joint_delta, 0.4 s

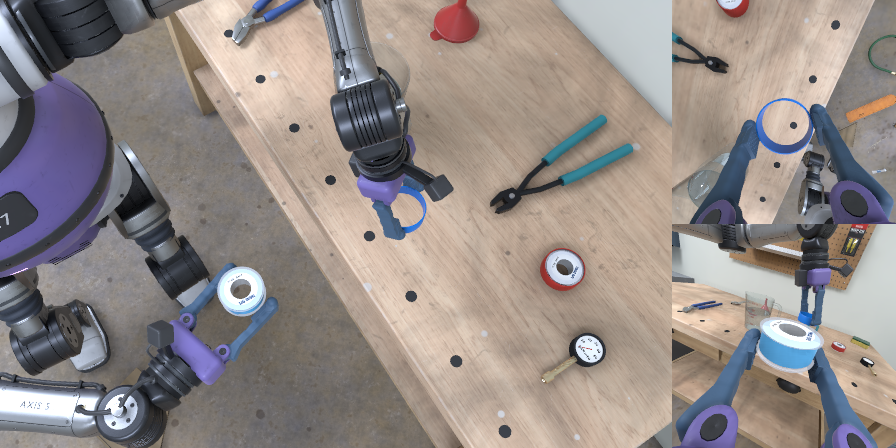R joints 61 -11 -59 52 -50 56 -81, 478 265 158, -31 95 0, 95 31 0, 57. L joints 118 78 -109 101 82 -88 58, 484 510 155, 25 18 -95, 58 -82 0, 63. Torso joints 220. Camera 743 234 984, -32 20 -93, 53 85 0

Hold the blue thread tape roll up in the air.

R500500500500500500500489 L423508424517443641542487
